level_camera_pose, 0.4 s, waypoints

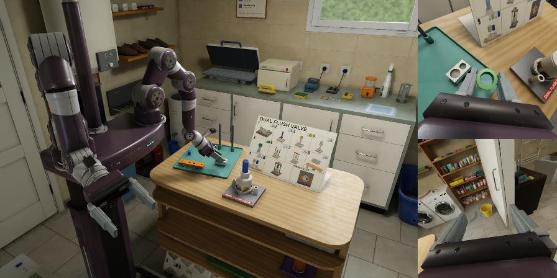R -181 469 537, 73 31 -61, -66 10 -74, 94. L 47 814 1381, 70 70 14, 18 1 -98, 44. Base. Camera 1746, -1 45 89, 100 1 0
R455617384573531439434510426094 L512704595570570514518501402044 B500500500

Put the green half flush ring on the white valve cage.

L519684584572569504506500400034
